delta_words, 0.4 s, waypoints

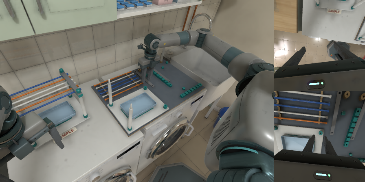R 106 619 746, 0 100 -1, 83 1 56, 39. L -253 472 162, 0 100 0, 58 0 82, 128. Base. Camera 736, 5 70 71, 100 -7 0

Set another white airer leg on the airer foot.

R right 83 down 6 away 149 ccw 1 open 4 L right 0 tipaway 0 B500500500
